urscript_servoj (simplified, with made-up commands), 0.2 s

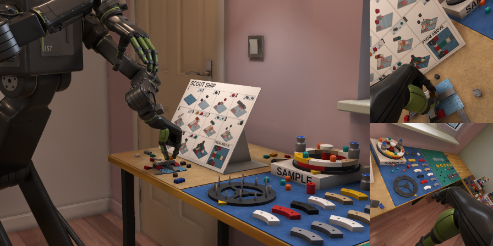R joints 75 43 -57 117 -125 99 -120, 492 -167 347, 0 0 -100, 100 0 0, 96, tips 15 -12 123, 21 106 124, 4 106 125, -13 107 122, -28 104 102. L joints 47 13 -76 86 16 -109 120, 469 86 47, 1 0 -100, -55 -84 -1, 4, tips 14 -32 125, 16 -57 126, 7 -45 62, -10 -43 56, -22 -42 51. Torso joints 468. Base. Camera 1139 -1252 416, -41 89 -17, 91 42 -1
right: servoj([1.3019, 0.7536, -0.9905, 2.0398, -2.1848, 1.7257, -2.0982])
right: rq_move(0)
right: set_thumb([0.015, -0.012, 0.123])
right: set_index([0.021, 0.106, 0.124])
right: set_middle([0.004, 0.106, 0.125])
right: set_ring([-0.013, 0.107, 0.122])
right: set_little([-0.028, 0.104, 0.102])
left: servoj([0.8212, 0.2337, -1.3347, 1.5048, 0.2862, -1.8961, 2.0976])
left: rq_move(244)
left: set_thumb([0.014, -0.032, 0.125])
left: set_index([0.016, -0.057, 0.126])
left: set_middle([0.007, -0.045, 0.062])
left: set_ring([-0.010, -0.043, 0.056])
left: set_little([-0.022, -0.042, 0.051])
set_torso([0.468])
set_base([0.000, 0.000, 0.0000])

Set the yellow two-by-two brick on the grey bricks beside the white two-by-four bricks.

left: servoj([0.7966, 0.2150, -1.3064, 1.4819, 0.2819, -1.9478, 2.1614])
left: rq_move(255)
left: set_thumb([0.017, -0.050, 0.119])
left: set_index([0.019, -0.041, 0.120])
left: set_little([-0.021, -0.041, 0.051])
set_base([0.000, 0.000, -0.0003])
